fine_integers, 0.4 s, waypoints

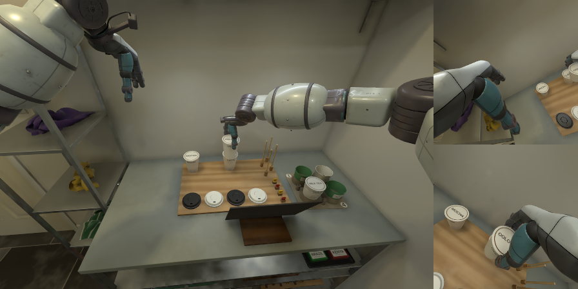R 843 -169 257, 1 0 -100, 100 9 1, 78, tips 22 8 153, 34 107 154, 9 107 155. L 743 195 562, 0 0 -100, -100 0 0, 119, tips 22 14 152, 30 -130 154, 6 -130 154. Base. Camera 140 -11 746, 81 -10 -58, -12 -99 0
84277,-16890,25748,21080,23159,90,7831,2177,828,15297,3356,10744,15442,908,10654,15458,74275,19527,56169,-22198,22216,50,11900,2154,1362,15192,2991,-12958,15360,582,-13010,15448,0,0,0

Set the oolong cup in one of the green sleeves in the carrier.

76584,-30357,25549,21259,23095,-20,6334,2143,1766,15304,3288,10166,15445,910,10114,15403,74272,19622,56200,-22199,22206,52,11900,2154,1362,15192,2991,-12958,15360,582,-13010,15448,6,5,3
